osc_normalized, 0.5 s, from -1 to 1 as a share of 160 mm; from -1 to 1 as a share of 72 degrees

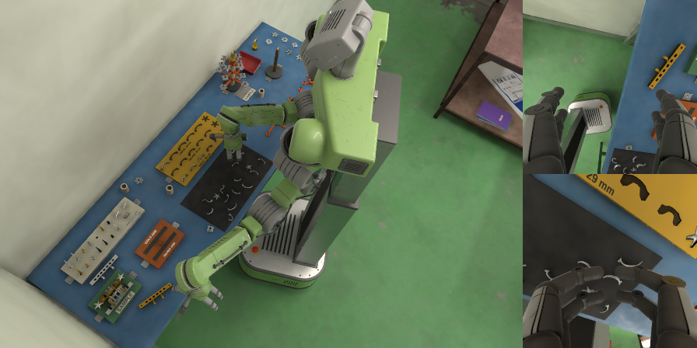R 312 -66 36, -12 -4 -99, 21 -98 1, 14, tips 19 -15 131, 18 15 131, -18 14 130, -18 -15 130. L 297 532 129, 0 0 -100, 98 -18 0, 126, tips 18 74 147, 18 -74 147, -18 -74 147, -18 74 147. Base. Camera 150 791 1505, 2 -47 -88, -97 -21 9

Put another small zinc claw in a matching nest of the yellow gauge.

[-0.258, 0.478, -0.034, -0.008, 0.036, 0.124, 0.78, 0.000, 0.000, 0.000, 0.000, 0.000, 0.000, 0.000, 0.000, 0.000, 0.000, 0.000, 0.000, 0.000, 0.002, -0.001, 0.000, 0.000, 0.000, -1.00, 0.000, 0.000, 0.000, 0.000, 0.000, 0.000, 0.000, 0.000, 0.000, 0.000, 0.000, 0.000, 0.000, 0.000, 0.000]
